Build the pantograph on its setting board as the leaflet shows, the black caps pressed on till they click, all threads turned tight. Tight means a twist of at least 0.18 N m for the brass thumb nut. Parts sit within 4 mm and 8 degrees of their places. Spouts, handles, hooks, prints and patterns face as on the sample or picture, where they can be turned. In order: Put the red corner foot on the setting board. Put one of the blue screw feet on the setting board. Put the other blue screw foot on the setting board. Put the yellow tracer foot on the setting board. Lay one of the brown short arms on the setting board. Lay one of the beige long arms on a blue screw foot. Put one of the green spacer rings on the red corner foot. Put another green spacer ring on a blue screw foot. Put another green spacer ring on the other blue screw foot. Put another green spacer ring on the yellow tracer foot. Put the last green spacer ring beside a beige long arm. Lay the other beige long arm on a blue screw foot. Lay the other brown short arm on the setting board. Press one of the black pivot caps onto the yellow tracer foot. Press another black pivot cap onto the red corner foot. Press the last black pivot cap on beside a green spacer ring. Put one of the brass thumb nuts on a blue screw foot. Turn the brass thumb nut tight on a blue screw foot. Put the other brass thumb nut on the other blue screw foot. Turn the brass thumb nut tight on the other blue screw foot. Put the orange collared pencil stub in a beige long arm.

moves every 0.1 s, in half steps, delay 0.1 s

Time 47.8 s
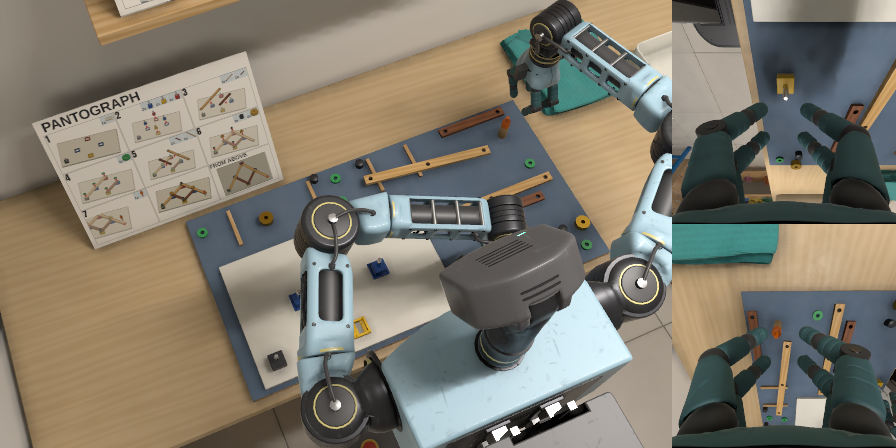C564 R593815473500600500540500408031t519476631i519524631m481523631r481477631e636758409 L576833390519598508461500592033t519525631i519475631m481476631r481524631e492763372

hold
L499500497
R497498496
R496498496 L497500496
R494498495 L497500496
hold
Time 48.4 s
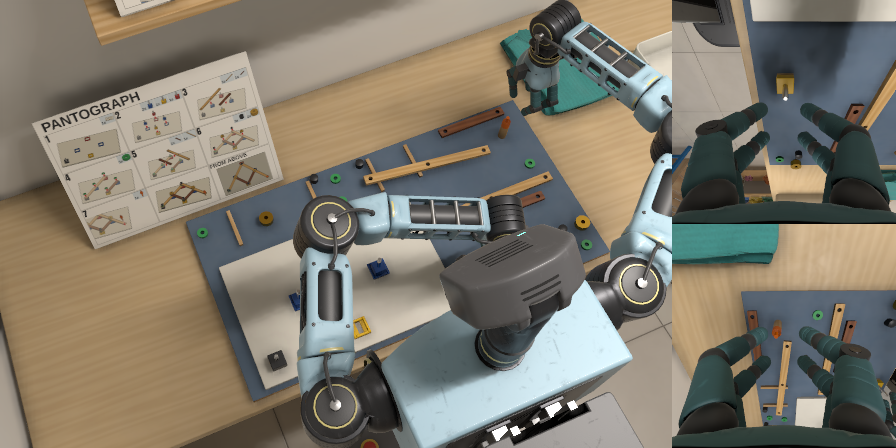C564 R593815473500600500540500408031t519476631i519524631m481523631r481477631e636758410 L576833390519598508461500592033t519525631i519475631m481476631r481524631e492763372

hold
hold
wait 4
L497508496
L496520498500498500500
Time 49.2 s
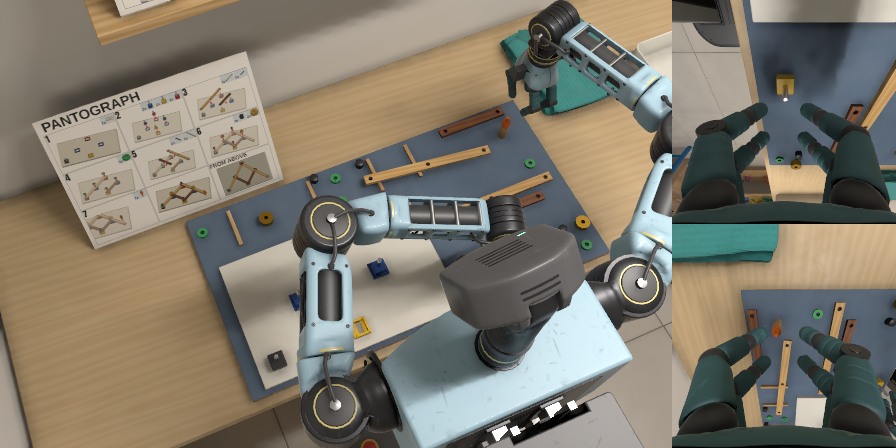C564 R592815473500600500540500408031t519476631i519524631m481523631r481477631e636758410 L576833390519598508461500592033t519525631i519475631m481476631r481524631e491763372

L496536498
L498548499
L498552499
L499550497
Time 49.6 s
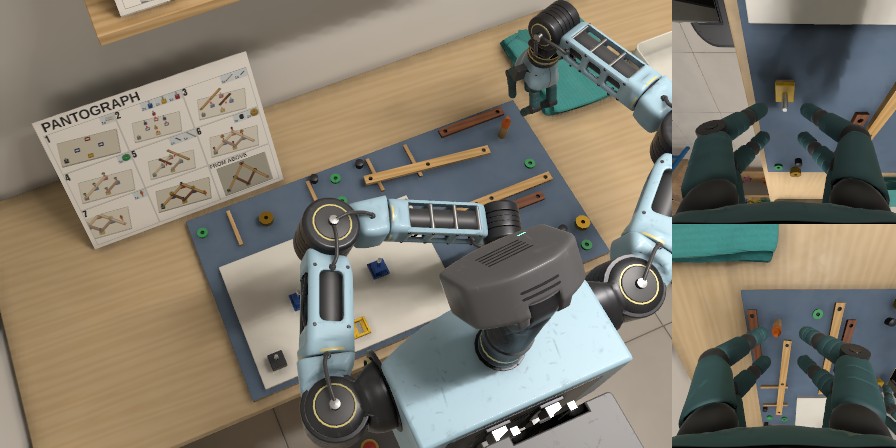C564 R592815473500600500540500408031t519476631i519524631m481523631r481477631e636758410 L575838390519598508461501592033t519525631i519475631m481476631r481524631e492765372

L499540497
L499528497
L499518497
hold
